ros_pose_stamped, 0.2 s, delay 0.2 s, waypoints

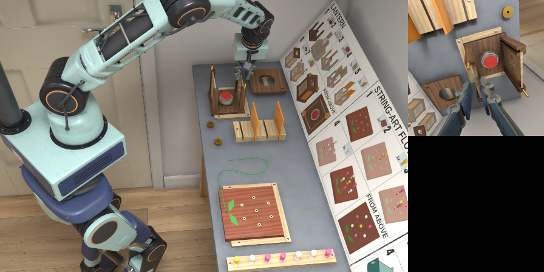R 581 -107 139, 20 23 -95, -77 64 0, 18. Base. Camera -308 -749 1061, 49 44 -75, 69 -72 3
pose: {position: {x: 0.5810, y: -0.1070, z: 0.1390}, orientation: {x: -0.417, y: 0.896, z: 0.063, w: 0.138}}
gripper: {position: 0.0180}
base: {forward: 0.0000, left: 0.0000, turn_left: 0.000}

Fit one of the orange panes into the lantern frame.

pose: {position: {x: 0.5772, y: -0.1359, z: 0.1733}, orientation: {x: -0.417, y: 0.896, z: 0.063, w: 0.141}}
base: {forward: -0.0006, left: 0.0002, turn_left: 0.000}
